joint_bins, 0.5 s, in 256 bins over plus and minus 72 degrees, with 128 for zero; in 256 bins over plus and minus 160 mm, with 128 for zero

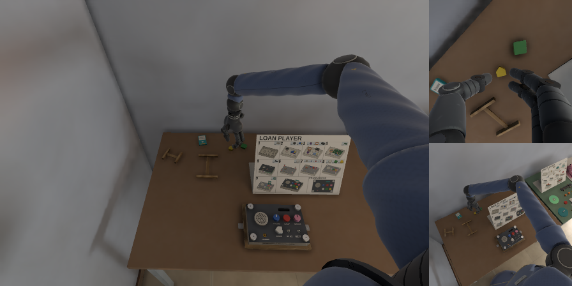R joints 81 32 -111 69 -63 1 -83, 886 -297 67, 0 0 -100, -85 -53 0, 35, tips 0 -29 176, 15 28 178, -15 28 178. Torso joints 908. Base. Camera 137 -25 923, 66 -15 -74, -23 -97 0

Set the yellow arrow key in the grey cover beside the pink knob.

120 130 146 126 119 118 205 57 128 128 128 128 128 128 128 128 128 128 128 128 128
